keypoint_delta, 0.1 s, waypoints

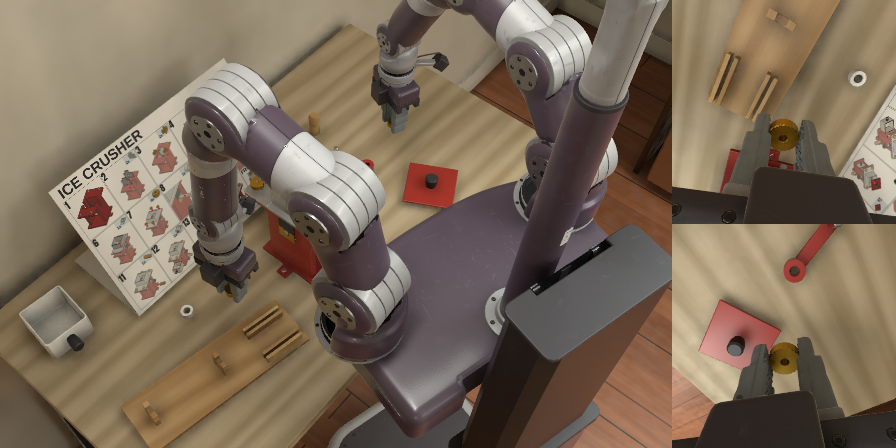R 113 1208 1074, 2 100 -1, -48 1 88, 24. L -180 1202 689, 0 100 -1, -84 0 54, 25. Base. Camera 1364, 0 83 56, 100 0 0

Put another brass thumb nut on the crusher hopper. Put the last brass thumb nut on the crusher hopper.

R401460461496500531500500465 L600470540518500483482500517 B500500500
